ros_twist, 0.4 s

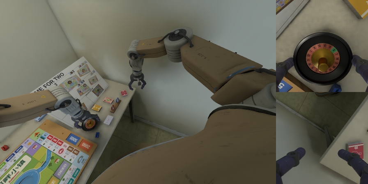R 495 -262 106, 0 0 -100, 34 94 0, 58, tips 0 -38 146, 0 37 146. L 440 131 29, 0 0 -100, -5 -100 0, 98, tips 0 59 146, 0 -56 147. Base. Camera 88 -38 633, 55 -31 -78, -49 -87 0

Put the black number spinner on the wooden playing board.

right_twist: {linear: {x: 0.004, y: 0.005, z: 0.000}, angular: {x: 0.00, y: 0.00, z: 0.00}}
right_gripper: {position: 0.058}
right_thumb: {thumb_x: 0.000, thumb_y: 0.000, thumb_z: 0.000}
right_index: {index_x: 0.000, index_y: 0.000, index_z: 0.000}
left_twist: {linear: {x: -0.003, y: 0.006, z: 0.073}, angular: {x: 0.00, y: 0.00, z: 0.00}}
left_gripper: {position: 0.082}
left_thumb: {thumb_x: 0.000, thumb_y: -0.019, thumb_z: -0.002}
left_index: {index_x: 0.000, index_y: 0.029, index_z: -0.003}
cmd_vel: {linear: {x: 0.000, y: 0.000}, angular: {z: 0.000}}
